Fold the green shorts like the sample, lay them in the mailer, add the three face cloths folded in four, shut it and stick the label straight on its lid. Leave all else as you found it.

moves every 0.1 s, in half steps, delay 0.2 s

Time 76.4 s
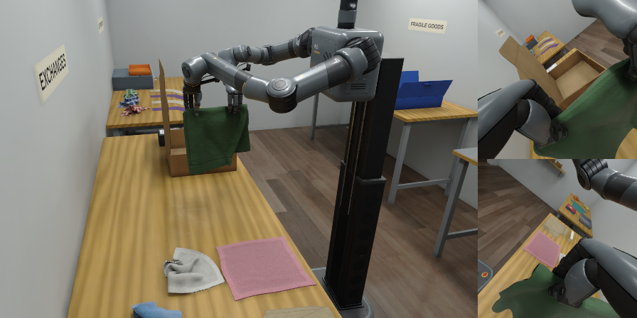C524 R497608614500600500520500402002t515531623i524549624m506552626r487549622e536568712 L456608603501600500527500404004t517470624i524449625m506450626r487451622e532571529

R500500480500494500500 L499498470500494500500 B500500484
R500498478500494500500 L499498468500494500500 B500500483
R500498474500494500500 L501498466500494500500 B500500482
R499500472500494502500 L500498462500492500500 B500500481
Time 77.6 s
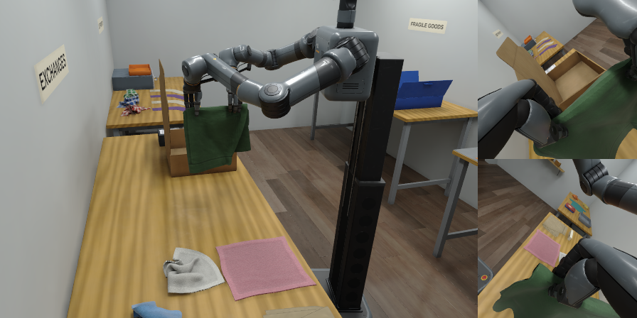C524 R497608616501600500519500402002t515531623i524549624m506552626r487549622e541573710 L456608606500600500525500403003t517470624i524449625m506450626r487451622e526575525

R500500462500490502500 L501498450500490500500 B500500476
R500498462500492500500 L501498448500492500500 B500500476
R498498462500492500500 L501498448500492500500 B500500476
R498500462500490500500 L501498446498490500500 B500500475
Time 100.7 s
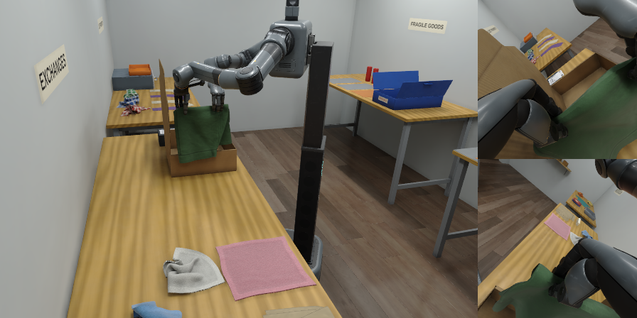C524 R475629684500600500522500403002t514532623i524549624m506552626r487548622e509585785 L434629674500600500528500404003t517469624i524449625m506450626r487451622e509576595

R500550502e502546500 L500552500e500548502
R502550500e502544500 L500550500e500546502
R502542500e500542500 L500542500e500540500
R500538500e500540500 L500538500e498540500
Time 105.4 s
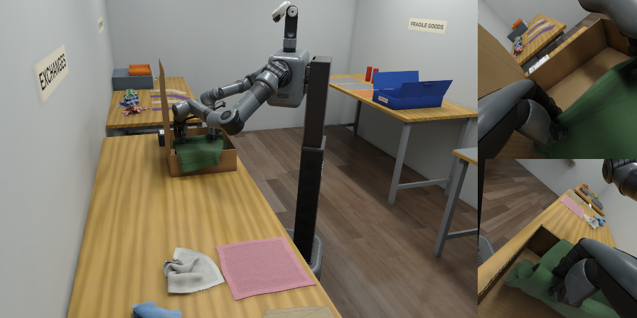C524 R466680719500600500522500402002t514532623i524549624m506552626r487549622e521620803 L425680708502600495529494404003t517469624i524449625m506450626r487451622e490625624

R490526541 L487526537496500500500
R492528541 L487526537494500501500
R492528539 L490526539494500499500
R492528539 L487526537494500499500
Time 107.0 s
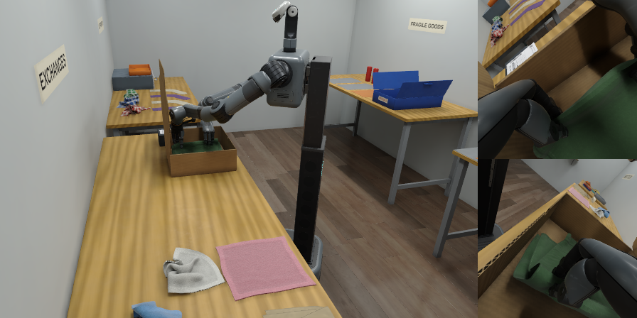C524 R459700749500600500522500402002t514532623i524549624m506552626r487549622e525622805 L417700738507597478528477407003t517469624i524449625m506450626r487451622e479624666

hold
hold
hold
hold
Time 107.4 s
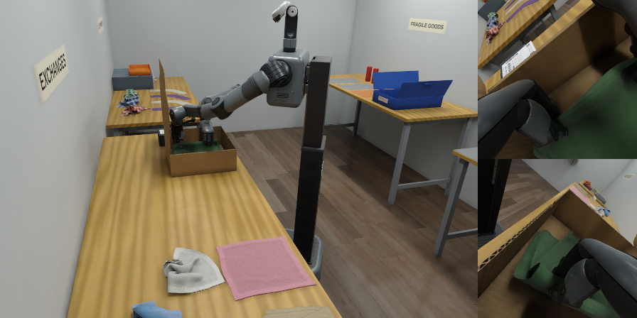C524 R458701751500600500522500402002t514532623i524549624m506552626r487549622e525623805 L416701741507597476528475407003t517469624i524449625m506450626r487451622e479623670

R501504506 L496506504498500498500
R501508510 L495510511496500496500
R499510512 L493510513494500499500
R499508512 L499512512494500497500
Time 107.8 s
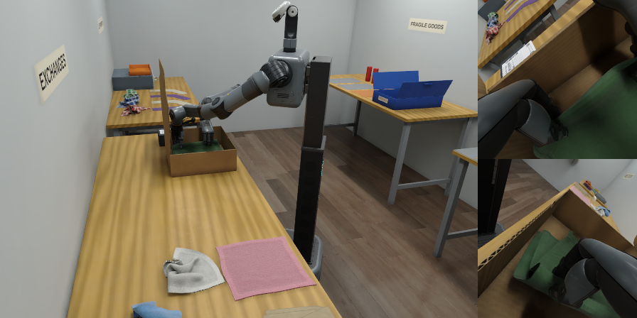C524 R458702752500600500522500402002t514532623i524549624m506552626r487549622e525623805 L416702741508597475528474408003t517469624i524449625m506450626r487451622e479622674

R501508510 L509520515493502495500e505460574
R501508510 L499508510496500498500e506448586
R499504506 L486492501498498502500e509464557
L492494499e504488520
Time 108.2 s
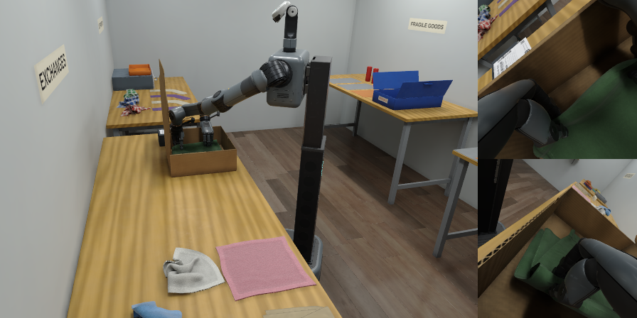C524 R458704754500600500522500402002t514532623i524549624m506552626r487549622e525623804 L417706744510595471526469409003t517470624i524449625m506450626r487451622e481613690

Le500498502
hold
hold
hold
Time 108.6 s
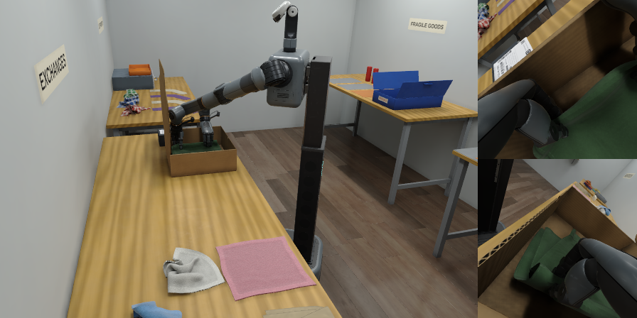C524 R457704755500600500522500402002t514532623i524549624m506552626r487549622e525623804 L415705745510595470527469409003t517470624i524449625m506450626r487451622e481612693

R502502502t507535486i498480490r500499499 Lt504461483i498523488m500513492
Rt505526490i499488494m500493495r500504499 L498500498t503471489i499514494m500506495r500496500e495498488
Rt504508498i501505500m500507499r499509500e498494504 Lt501490497i500497499m500490500r499486501e490498483
Rt503495500i501515501m500510498r498517499 L500500496t500504499i501486500m500486499r499484500
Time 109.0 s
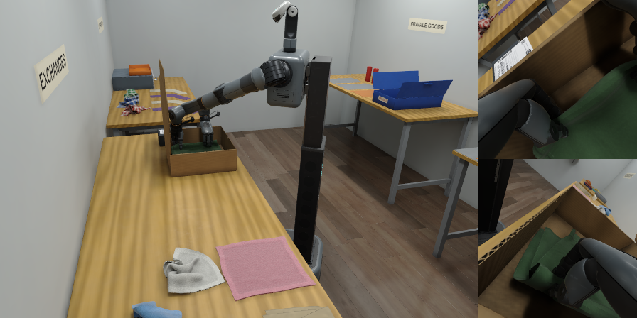C524 R457704755500600500522500402002t514532623i524549624m506552626r487549622e525623804 L415705745510595470528469409004t517470624i524449625m506450626r487451622e481612692

Rt503492501i502517500m500513499r499515500 Lt500507499i502484499m500487499r499489499
Rt502491500i501515498m500512499r499510499 Lt499509500i501486498m500488498r499492499
R500498500t501495500i501507499m500506500 Lt499504500i501494499m500494499
Rt500499500i500501500m500501500r500501500 Li500499500m500498500
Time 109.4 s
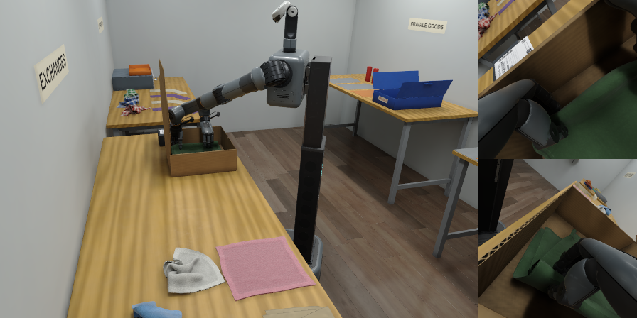C524 R457704755500600500522500402021t517527624i525565625m506565624r486566621e525622804 L415704744509595470528469409022t517473623i525434625m506435625r486436621e480611691

Li500502501m500501501
Lt500499500
Rt500501500
R500498500
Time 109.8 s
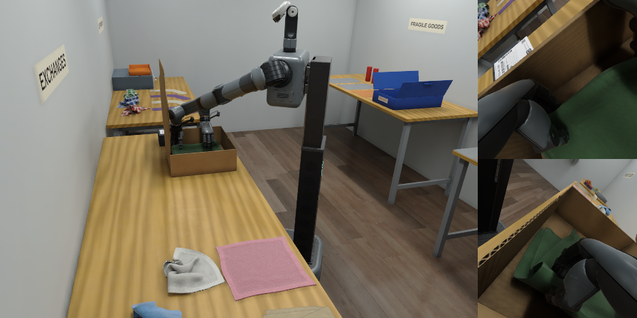C524 R457704755500600500522500402028t517524624i525569625m506568624r485569621e525622804 L415705744510595470527469409028t516475623i526431625m506431625r486432621e480612690

hold
L502498502
hold
R500498500
R500496502 L498498500
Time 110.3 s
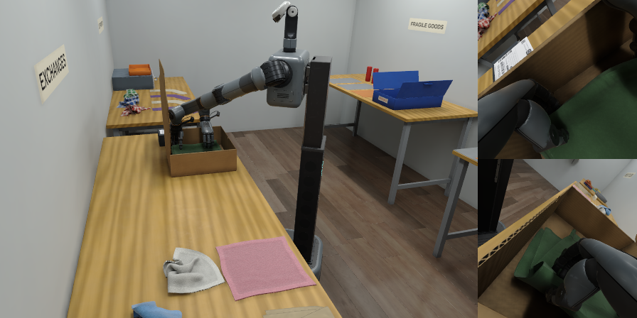C524 R457704755500600500522500402027t517525624i525568625m506568624r485568621e525622805 L415704745510595470527469409026t517475623i525432625m506432625r486432621e480612690

R499492506 L496492504504500502500
R499486508 L495486511506500503500e476492462
R499482510 L495484511508500503500e478490462
R497482510 L499482510510500503500e480494462
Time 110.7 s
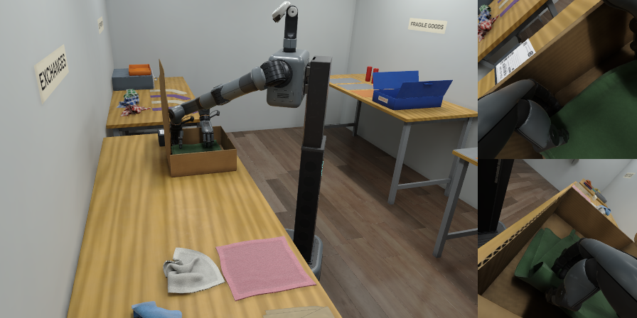C524 R457702756500600500522500402027t517525624i525568625m506568624r485568621e525621806 L414703746508596473528471408026t517475623i525432625m506432625r486432621e477611686

R497476510 L501476508510500503500e479500450
R497470510 L501470506512500503500
R499466510 L500468504514500505500
R499464510500502500500 L502462504514498505500
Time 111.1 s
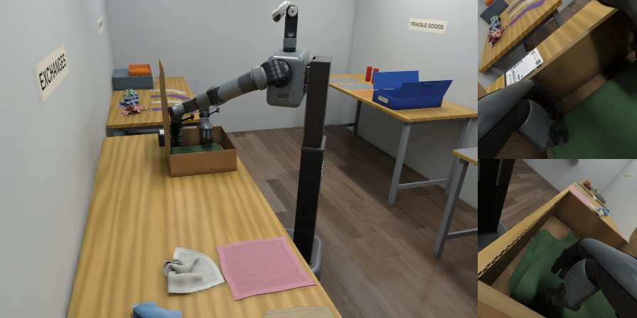C524 R456697758500600500522500402027t517525623i525568625m506568624r485568621e525619808 L414698748506598480528479406026t517475623i525432625m506432625r486432621e473610675

R503456508500508500500 L511454493512494503500
R505446508500516500500 L520444478510490503500m500499500
R509442507500520500500 L527440469511488505500
R511442507500520500500 L531440469513488505500
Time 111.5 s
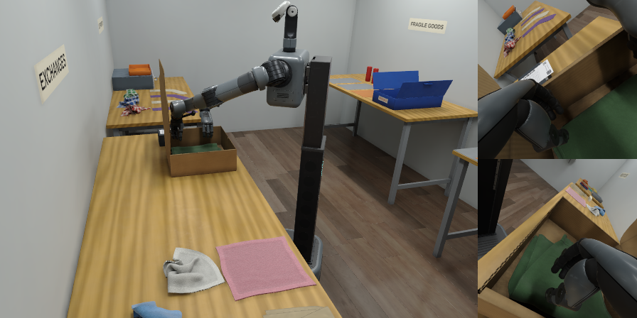C524 R456687760500600501515501401027t517525623i525568625m506568624r485568621e528616813 L416688747503599490533489406026t517475623i525432625m506432625r486432621e469607658

R509442507498520498500 L529440471512490503500e503478421
R505448508498518498500 L526446476510490503500e506478433
R503468506500510500500 L515466487e505488463
L504490496502498500500
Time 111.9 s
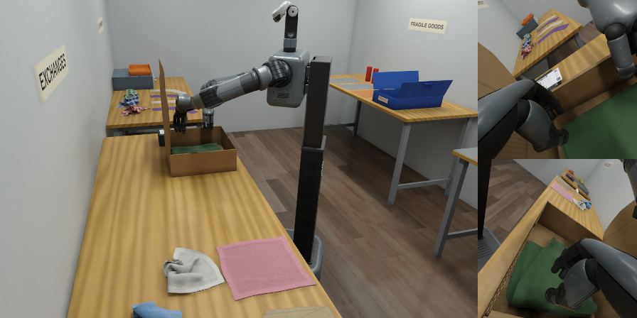C524 R458674762500600500501500400027t517525623i525568625m506568624r485568621e534611820 L422675740500600499541499409026t516475623i525432625m506432625r486432621e469602640

hold
hold
R500500500
hold
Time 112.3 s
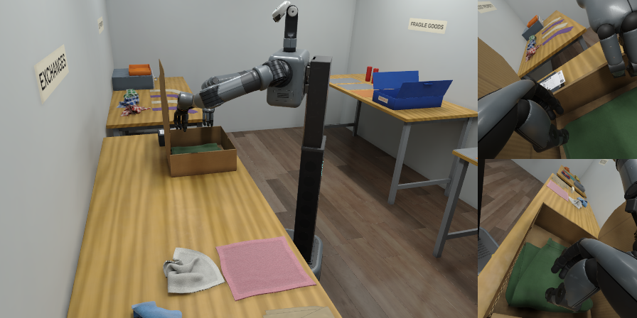C524 R458673762500600500499500400027t517525623i525568625m506568624r485568621e535610820 L422673740500600500542500409026t516475623i525432625m506432625r486432621e469602639

hold
hold
hold
R503492488500514500500t500494500i501506500m500506500r499506500 L512492475500492500500t500506500i501494500m500494500r499494500
R506484475500528500500t500488500i501512500m500512500r499511500 L523482448500484500500t500511500i501489500m500489500r499489500
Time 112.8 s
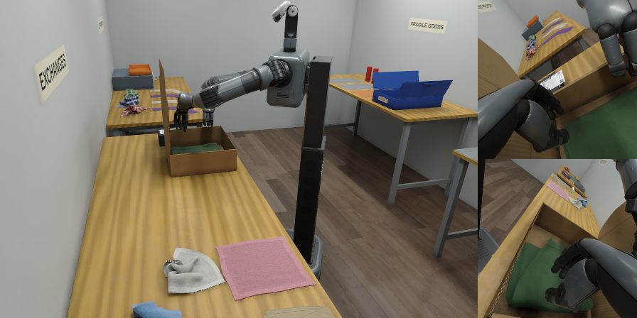C524 R458673762500600500499500400027t517525623i525568625m506568624r485568621e535610820 L422673740500600500542500409026t516475623i525432625m506432625r486432621e469602639

R507480469500534500500t500485500i501515500m500515500r499512500 L528476433500480500500t500516500i501485500m500485500r499485500
R507480467500534500500r499511500e515492513 L528476435500480500500i501489500
R505482471500532500500 L526478437500480500500
R504482474498532500500 L525480439498480498500
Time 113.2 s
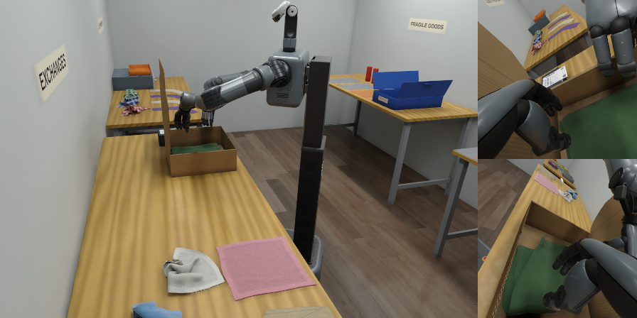C524 R459670757500600501479501402053t517512624i527582625m506582624r484580621e538610823 L427670729500600500553500415052t516487623i527419625m506419625r484419621e474601625

R503482472498532500500t500499500 L525480439498482498500r500499500
R505482469500532500500 L525478439500482500500
R507482469500532500500 L526478439500480500500
R507482469500532500500 L526480437500480500500
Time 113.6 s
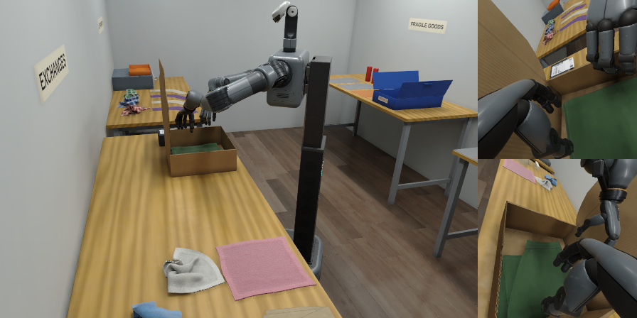C524 R460666751500600500456501410059t517509624i527584625m506584624r484585621e541610824 L432665715500600500565500424060t516492623i527415625m506415625r484415621e482597612

R505482471500532500500 L525480441500482500500
R505482471500532500500 L523484446498484498500
R503484472498532500500 L520490454498486498500
R505484469498532500500 L518498458500486500500e526470476
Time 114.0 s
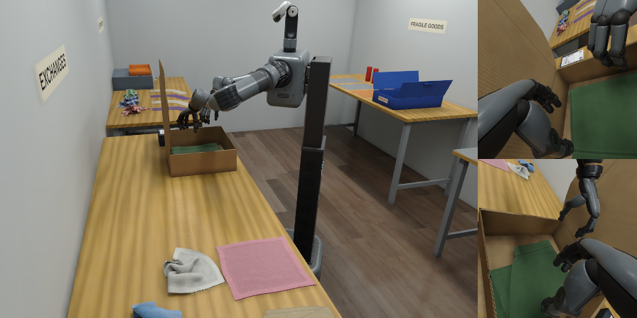C524 R461662744500600501435501424059t517509624i527584625m506584624r484585621e542614822 L437660702500600500575500434060t516492623i527415625m506415625r484415621e490592602

R507490467500532500500 L516500460500488500500e526474477
R507498465500532500500 L517500462500488500500e526480479
R509500463500530500500 L519502462500488500500
R509498463500530500500 L517500462498488500500
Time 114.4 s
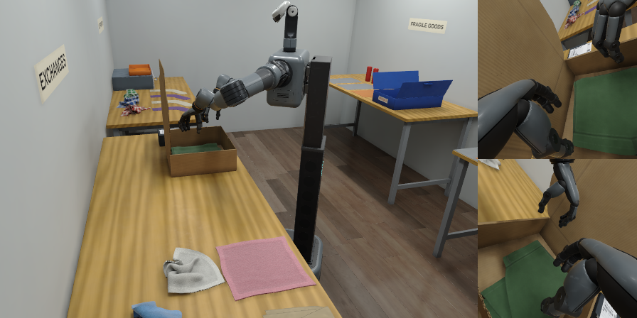C524 R462659738501600500418500442059t517509624i527584625m506584624r484585621e541621818 L441659692500600500582500442060t516492623i527415625m506415625r484415621e496586596

R509500463500532500500 L517498462498488498500
R509502463500532500500 L517500462500488498500
R507500465502530500500 L517500462500490500500
R507500463502530500500 L517500462500488500500
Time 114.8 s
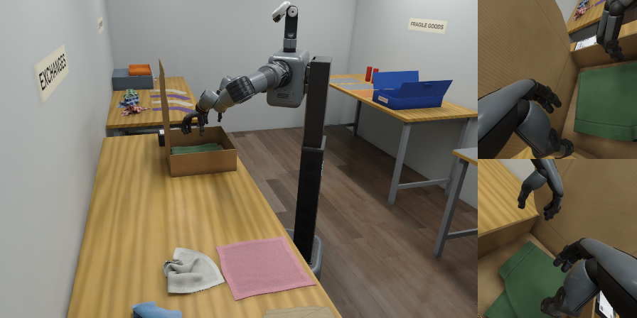C524 R464659729500600500407500464059t517509624i527584625m506584624r484585621e538629809 L445659684501600500587499450060t516492623i527415625m506415625r484415621e502581592

R509498463500530500500 L519500462500488500500
R509500463500532500500 L517500462500488500500
R509500463500532500500 L517500462500488500500
R507500465500530500500e479514452 L517500462500488500500
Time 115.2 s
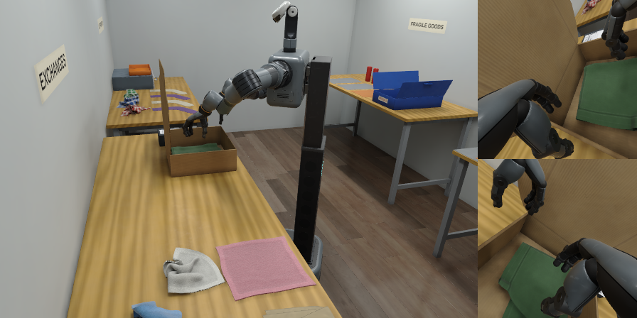C524 R466659721501600500401501487059t517509624i527584625m506584624r484585621e534635798 L449659675500600500591500458060t516492623i527415625m506415625r484415621e508573590

R507500471500524500500 L515500468500490500500
R506500475500520500500 L512500475500492500500
R504500478500520500500 L510500477498494500500e516482499
R506500475500522500500 L512500473498492500500e520480498
